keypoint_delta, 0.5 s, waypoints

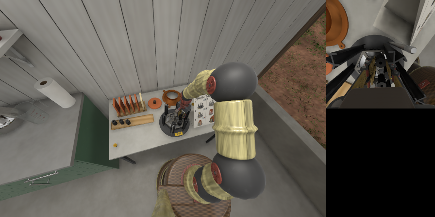R 156 817 451, 0 100 0, 71 0 -70, 31. Base. Camera 924, 0 84 54, 100 0 0

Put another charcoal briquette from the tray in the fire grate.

R500505499505501497497501505 B500500500
